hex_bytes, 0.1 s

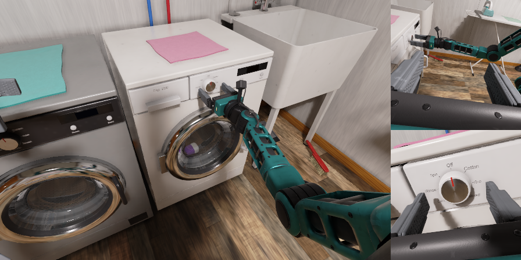R 65 403 661, -45 0 89, 89 2 45, 88. L -298 183 262, 92 13 37, 38 -1 -93, 94. Camera 1174, 0 67 74, 100 0 0

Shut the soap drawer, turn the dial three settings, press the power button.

8097FE8578008008007C6800800800800800800000
